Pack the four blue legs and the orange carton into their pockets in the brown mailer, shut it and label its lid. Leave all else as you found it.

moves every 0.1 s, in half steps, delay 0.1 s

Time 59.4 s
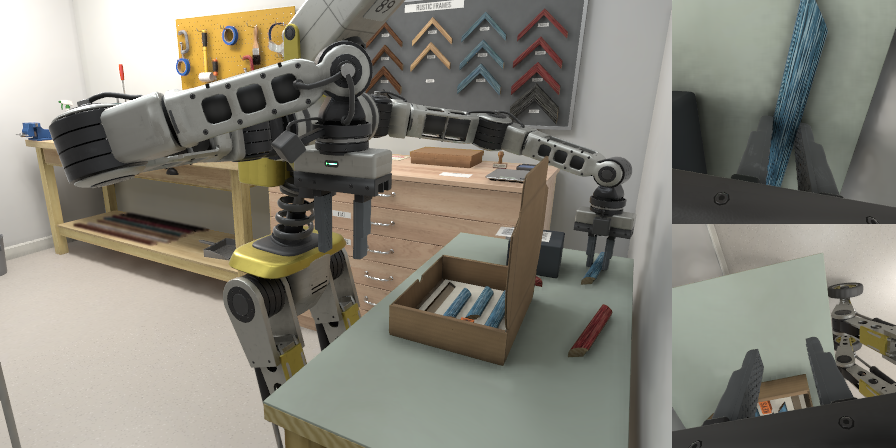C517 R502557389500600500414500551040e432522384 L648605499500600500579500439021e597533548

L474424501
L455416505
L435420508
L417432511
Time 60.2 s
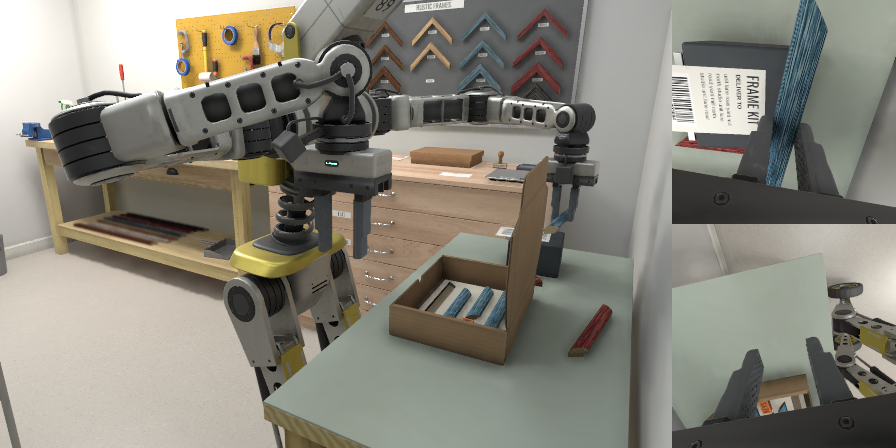C517 R502557389500600500414500551040e432522384 L620578501502600500579498439021e594521569

L394494473499498498500
L396498462499496496500
L399500455498496494500
L404504452497496495500e513490448
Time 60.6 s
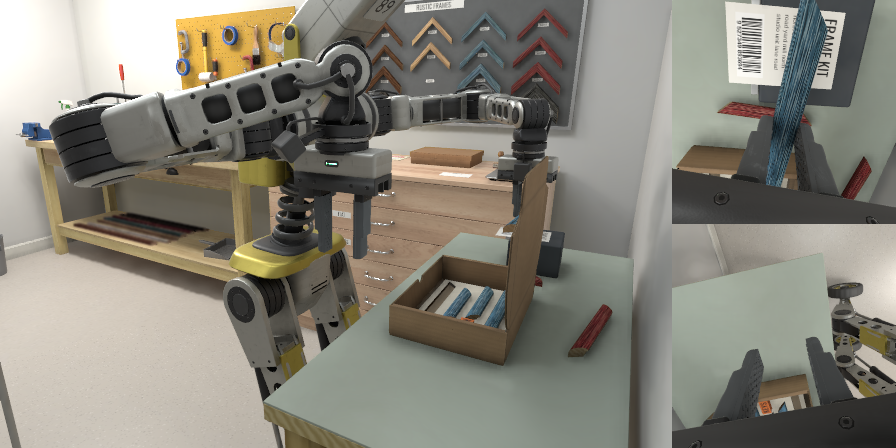C517 R502557389500600500414500551040e432522384 L597577494505600499581495441021e595520566

L406506448495494493500
L408506444495494493500
L409506441495494493500
L412506439497494492500
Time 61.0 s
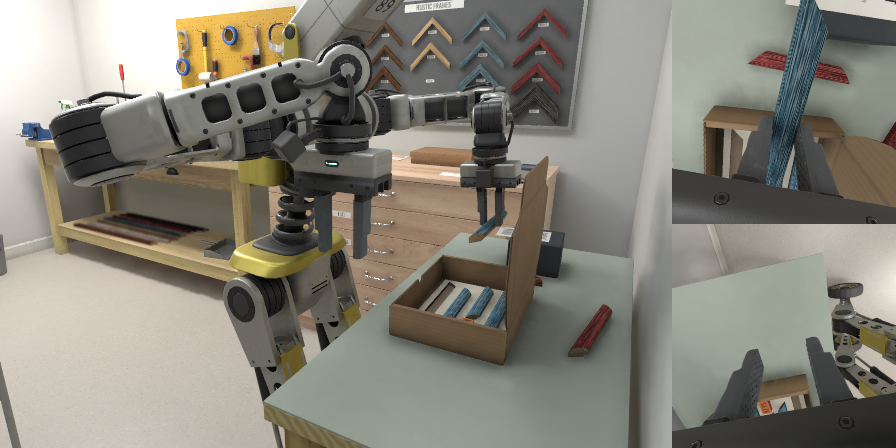C517 R502557389500600500414500551040e432522384 L576578483511599497582489444021e597519548

L414510438497494492500e493494384
L419518439495494493500e485498389
L430526444495496493500
L451528456498498497500
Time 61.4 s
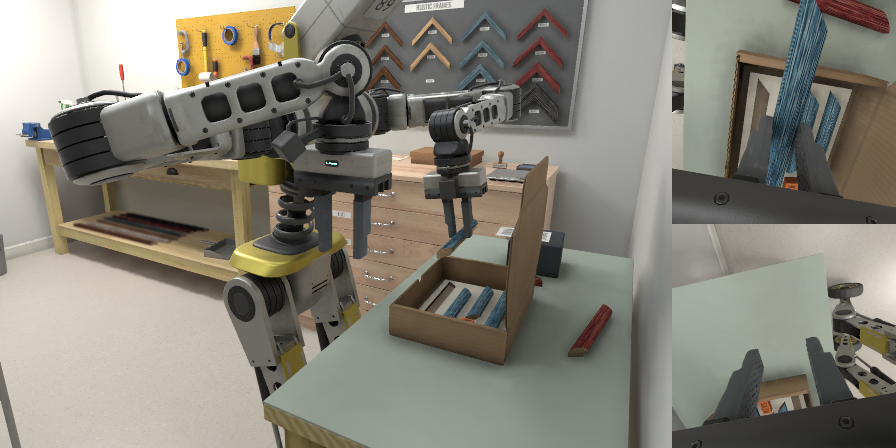C517 R502557389500600500414500551040e432522384 L558581469517598495584483448021e594519524

L474526469497498499500
L490516485
hold
L501500502
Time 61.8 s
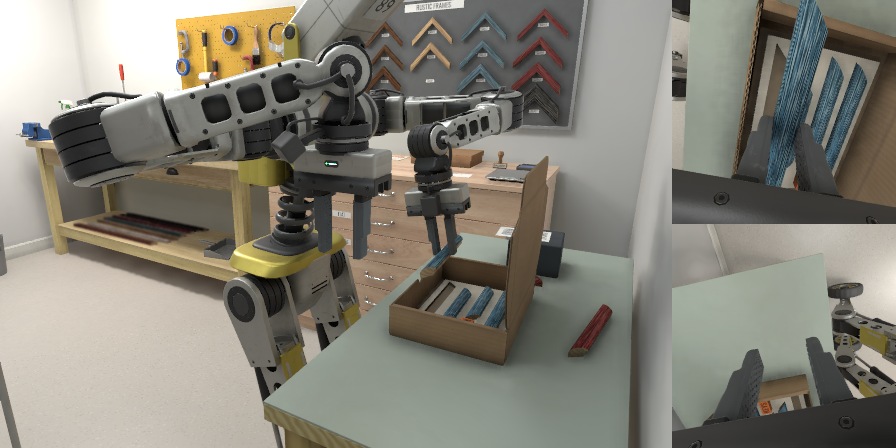C517 R502557389500600500414500551040e432522384 L552586464518598494584481450021e592521518

hold
L500502500
L497512492
L494526485
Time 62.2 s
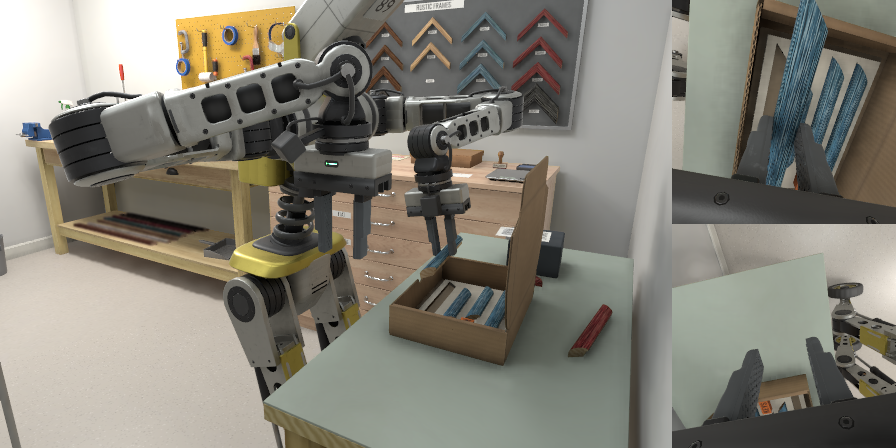C517 R502557389500600500414500551040e432522384 L552586464518598494584481450021e592522517

L491542477
L488550472
L488550472
L490546475
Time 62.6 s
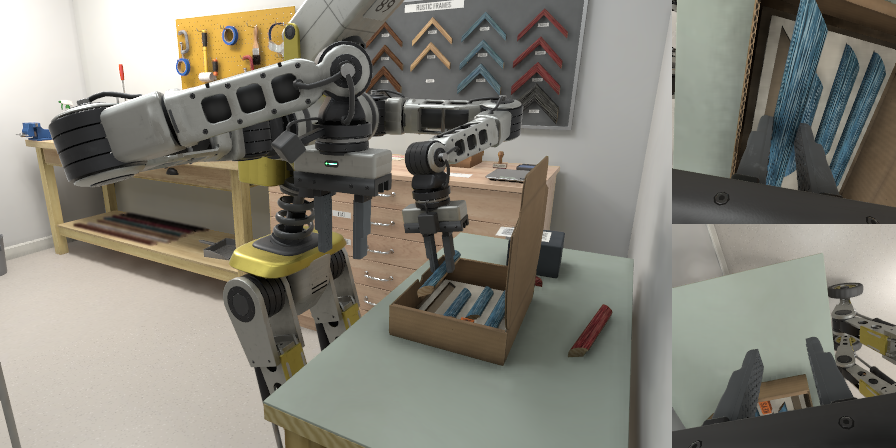C517 R502557389500600500414500551040e432522384 L550595458518598494584481449021e589528511

L494536485
L497526495
L500518500
L500514500
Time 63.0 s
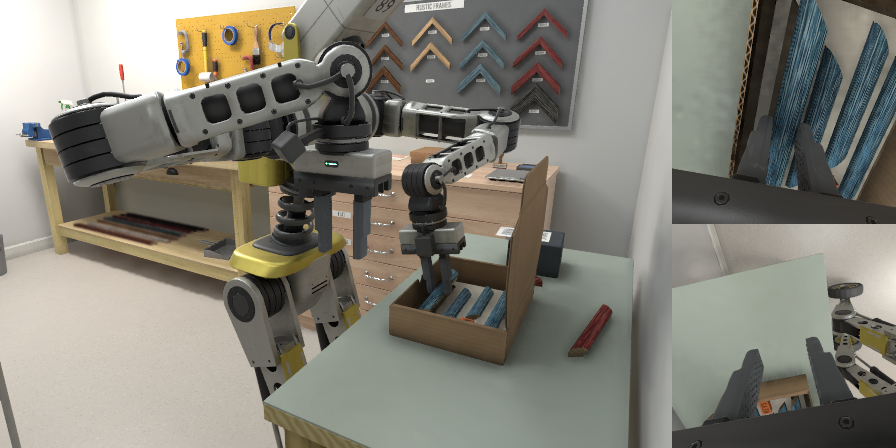C517 R502557389500600500414500551040e432522384 L549602456518598494584481449021e588532509

hold
L499502498
L498500497
L495500496
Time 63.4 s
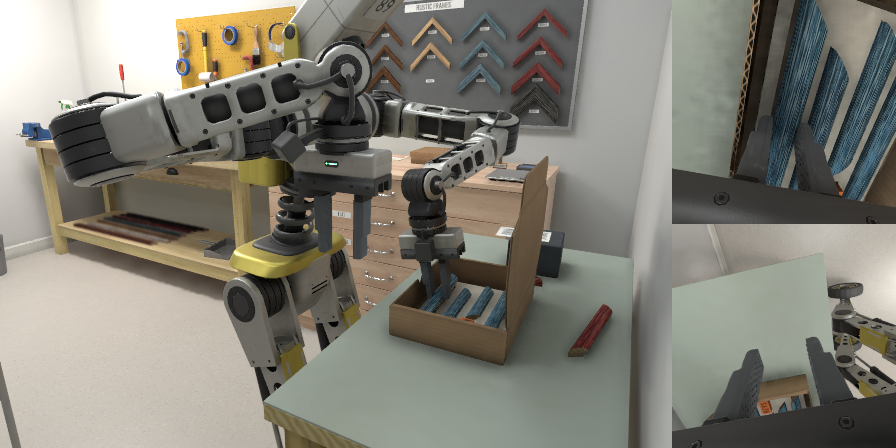C517 R502557389500600500414500551040e432522384 L549604455518598494584481450021e588533509

L494500495502502499500
L497500495
L498502497498500501500
L499504498497500502500
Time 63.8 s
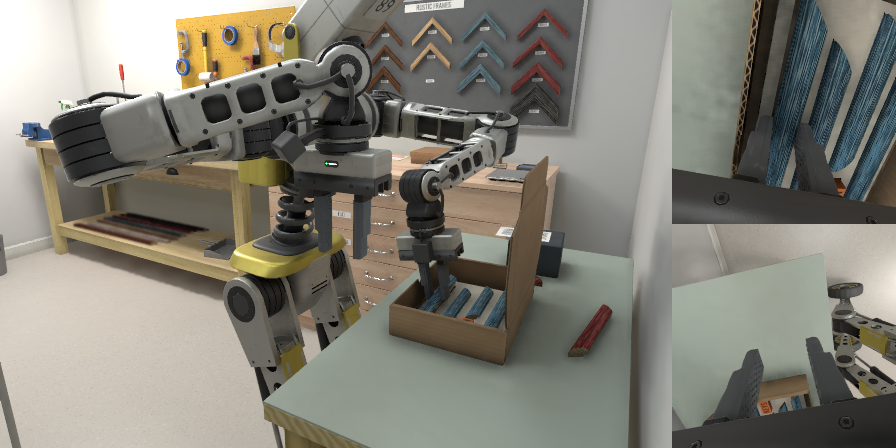C517 R502557389500600500414500551040e432522384 L548604454519598494584481449021e587533508

L500504500497500502500
L501502502497500502500
L501502502
L498502501498498501500
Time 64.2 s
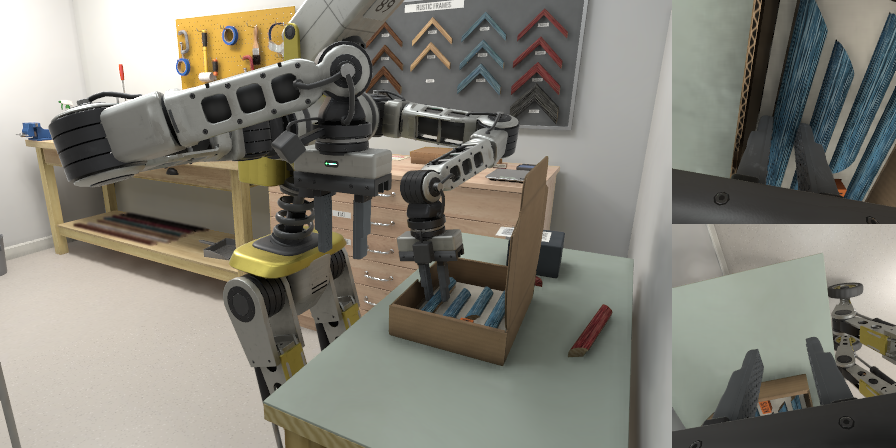C517 R502557389500600500414500551040e432522384 L548605454517598492584481449021e588534509

L500502500503498508500
L503504501509500516500e505502511
L503504501513500523500
L503504501513500523500
